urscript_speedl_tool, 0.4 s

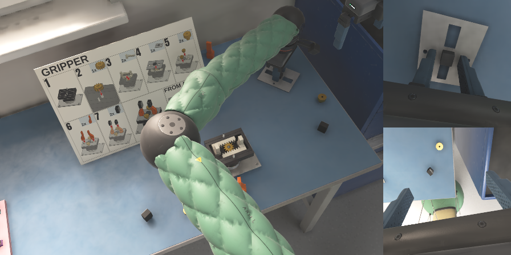R 339 682 653, 0 100 0, 88 0 48, 110. L 196 949 759, 1 100 0, -54 0 -84, 34. Camera 969, -7 85 52, 100 8 0

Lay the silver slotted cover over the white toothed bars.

speedl(in_tool([0.000, 0.000, 0.000, 0.00, 0.00, 0.00]), a=5) # right
rq_move(0) # right
speedl(in_tool([0.001, 0.000, 0.003, 0.01, -0.02, 0.00]), a=5) # left
rq_move(255) # left
